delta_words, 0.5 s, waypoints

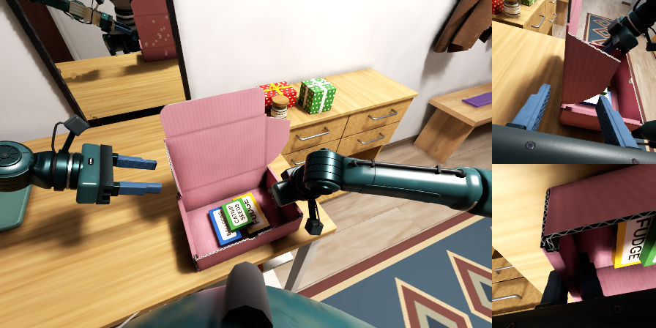R 92 472 350, -19 90 40, -92 -1 -40, 15. L -191 348 314, 80 48 35, 40 0 -92, 59. Base. Head 0 45. Camera 1313, 0 71 71, 100 0 0

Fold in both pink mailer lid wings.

R tipaway 0 close 1 L right 43 up 1 away 20 close 9 B500500500 E500500
